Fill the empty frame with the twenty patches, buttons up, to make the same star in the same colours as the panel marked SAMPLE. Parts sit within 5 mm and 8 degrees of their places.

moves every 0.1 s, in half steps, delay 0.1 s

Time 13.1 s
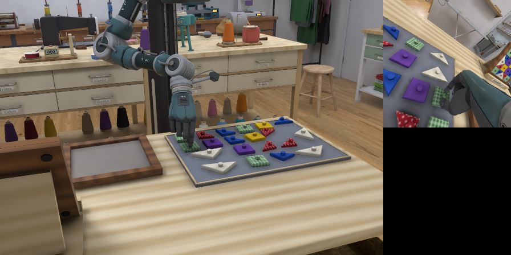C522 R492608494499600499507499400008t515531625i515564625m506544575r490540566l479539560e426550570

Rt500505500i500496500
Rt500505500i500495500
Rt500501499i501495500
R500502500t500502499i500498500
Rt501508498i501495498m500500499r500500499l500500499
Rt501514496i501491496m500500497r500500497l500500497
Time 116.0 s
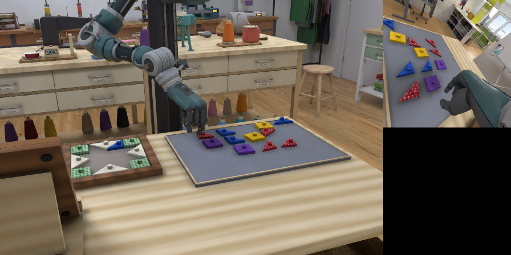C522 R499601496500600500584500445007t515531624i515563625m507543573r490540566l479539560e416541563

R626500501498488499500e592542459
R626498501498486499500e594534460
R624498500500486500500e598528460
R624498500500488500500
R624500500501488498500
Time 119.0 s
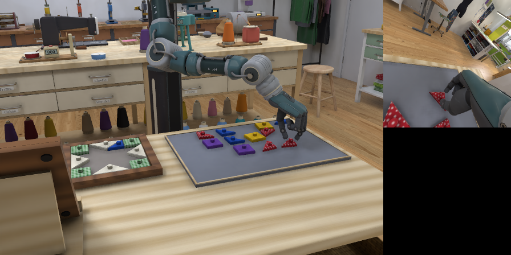C522 R568607495500600500595500468008t515531624i515563625m507544575r490540566l479539560e475552544

hold
hold
hold
R498500504t500505500i500495500
R498502504
R499504502t500505500i500495500
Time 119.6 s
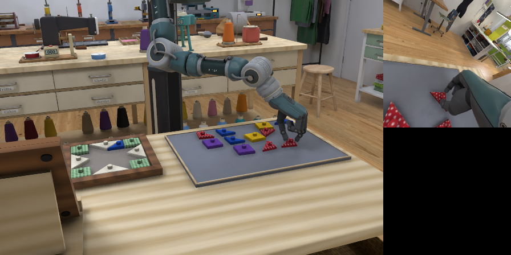C522 R568608495500600500595500468007t515532624i515562625m507544575r490540566l479539560e475552544

Ri500497500
R501502503t501505498i501495498m500500499l500500499
R499504502t501510496i502490496m500500497r500500497l500500497
Rt501515495i502486495
Ri502487495m500500497r500500497l501500497
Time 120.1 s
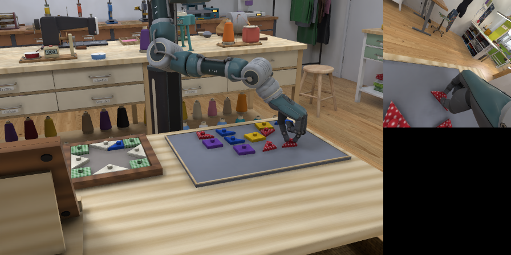C522 R568609495500600500595500468001t515535624i516558625m507544573r490540565l479539558e475552544

R498496504t501514496i502488496m500500497r500500497l501501498
R498488504m500500497l501501498
R501480503m500500497r500500497l500500498
R497472501i502487495m500500497r500500497l500500498
R480470491498506499500
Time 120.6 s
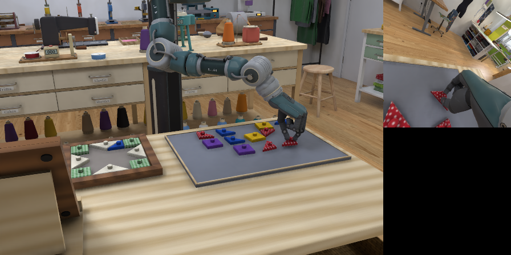C522 R568607495500600500595500468000t515536624i516558625m507544569r491540560l479540555e474552544

R456470476500512500500m500500497r499501498l500501498
R424474460500520500500
R401478448500528500500m500500497r500501498l500501498
R388486447500532500500e434500511
R386492450500534500500
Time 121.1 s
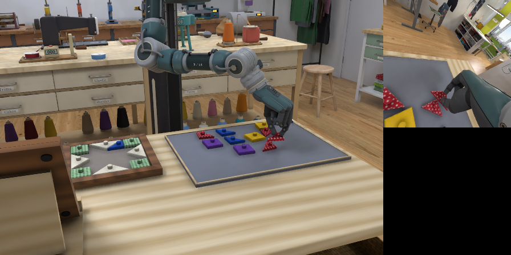C522 R553600487500600500589500454001t515536624i516558625m507544565r490541557l479541552e463552543

R386496457499534502500m500501499r499502499
R386496461499534502500
R385498467500534500500
R385500474500532500500
R384500480500532500500
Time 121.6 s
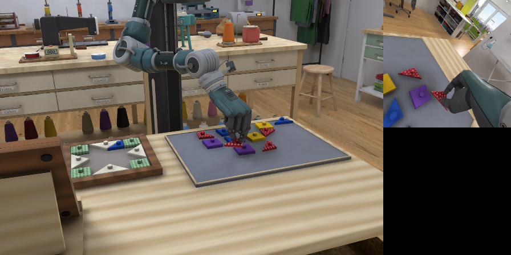C522 R522599475501600500570500429001t515536624i516558625m507545563r490543556l478541551e445551549

R386498485500534500500
R386498492499534502500
R385498498499534502500
R384500506500534500500
R384500510500532500500
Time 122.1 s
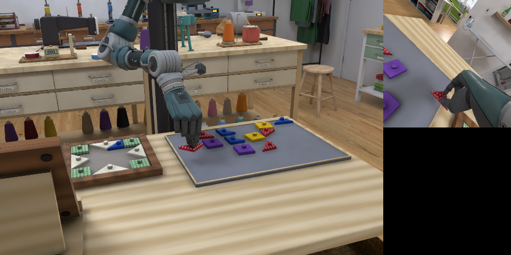C522 R490599470500600500545500411001t515536624i516558625m507545563r490543556l478541551e431550559

R384500517500532500500
R382500520502534501500
R383500528502534501500
R383500532499534502500
R385502539499534502500
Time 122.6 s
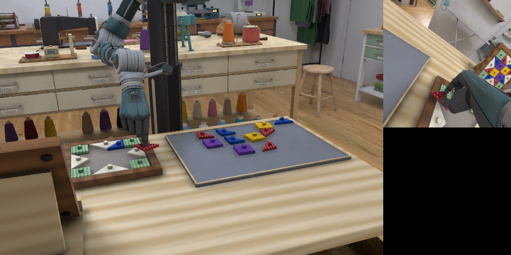C522 R458599475501600500515500401001t515536624i516558625m507545563r490543556l478541551e422548574

R387504544500532500500
R398508545500528500500
R410510541500526500500
R431510533501520503500
R454508526501514503500
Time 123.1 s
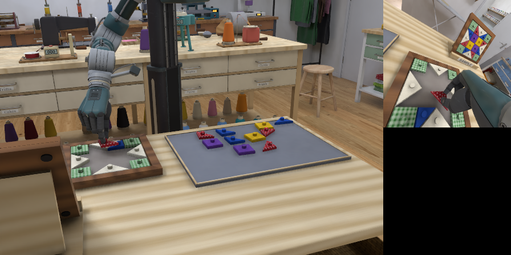C522 R429601485501600500487500401001t515536624i516558625m507545563r490543556l478541551e418546591

R477508514
R490506507500504500500
R499504502
R502502501
hold
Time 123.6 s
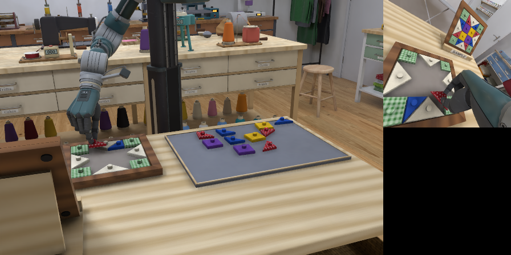C522 R422602489500600500480500402001t515536624i516558625m507545563r490543556l478541551e418545594

hold
R504500502
hold
R502500501
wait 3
R504500500
hold
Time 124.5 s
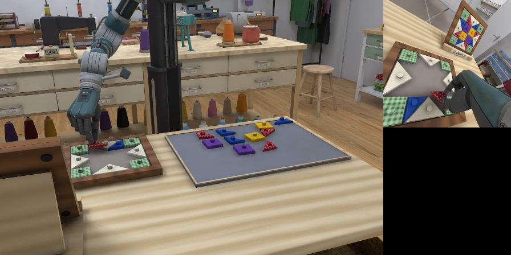C522 R422603489500600500480500402001t515536624i516558625m507545563r490543556l478541551e418546594

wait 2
R503502503t502514495i502488496
R503506503500502500500
R503510503
R501512503
R498512504
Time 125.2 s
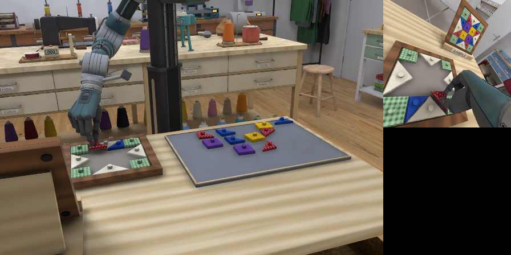C522 R423604489500600500479500402001t515536624i516558625m507545563r490543556l478541551e419546595

R497510507
R496506509
R496504509
R497506507
R500508504
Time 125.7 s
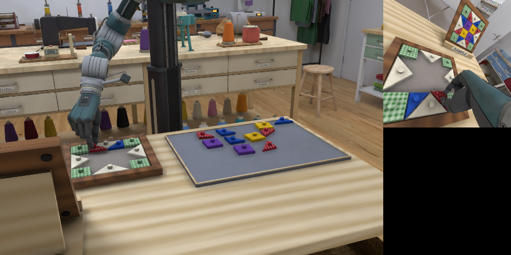C522 R422607491500600500479500402001t515536624i516558625m507545563r490543556l478541551e419546596

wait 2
R502500501t502509497i502490497
Rt501503499i501497499
R502498501t500499500i500501500
Rt500499500
Rt500498500i499502500
R502496501t500498500i499502500
R502492501t500497500i499503500
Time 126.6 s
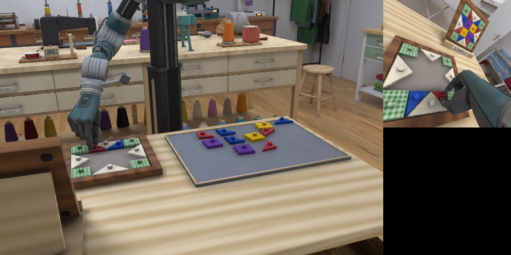C522 R421607492500600500479500402004t515534624i516561626m507545563r490543556l478541551e419546596

R502488501m500500502r500499502l500499502
R502482501m500498504r500499504l500499503
R505478502t500499500m499499507
R525478509500496500500m499500505r500499506l501499505
R547482516500492500500m500500503l500500503
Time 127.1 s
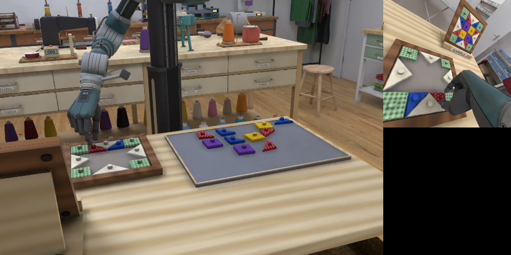C522 R422603492500600500479500402008t515531624i515564626m506544568r490542560l478540554e418545597

R579486528500486500500m500500502r500499505l500500503
R608490537500482500500m500500502r500500502l500500502e502498516
R624494541499478502500m500500502r500500502e490490509
R624498541502478501500m500500502e489492500
R623500543502478501500m500500502l501500501e505504498
